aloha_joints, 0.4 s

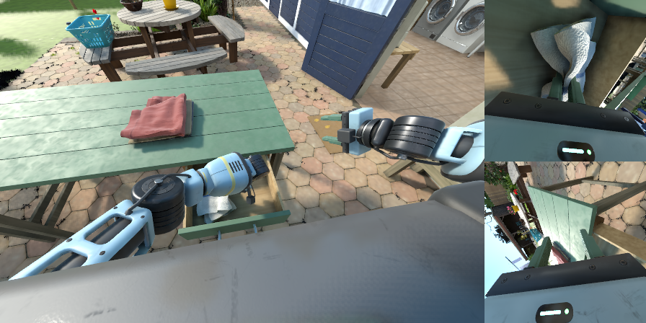R joints 103 87 -95 133 -144 39 147, 492 -340 983, 79 21 -58, -56 -15 -81, 56. L joints 83 -15 -103 45 57 -104 69, 450 20 719, -1 64 -77, 1 77 64, 12. Torso joints 438. Base. Head -10 55. Camera 167 -13 1339, 57 -10 -82, -17 -98 0
[1.441, -0.269, -1.804, 0.787, 0.997, -1.814, 1.202, 0.11, 1.805, 1.516, -1.653, 2.319, -2.512, 0.679, 2.563, 0.51, 0.438, 0.000, 0.000, 0.000, -0.175, 0.959]

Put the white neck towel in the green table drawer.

[1.433, -0.316, -1.807, 0.712, 0.989, -1.808, 1.177, 0.00, 1.805, 1.516, -1.653, 2.318, -2.512, 0.678, 2.563, 0.51, 0.438, 0.000, 0.000, 0.000, -0.173, 0.959]
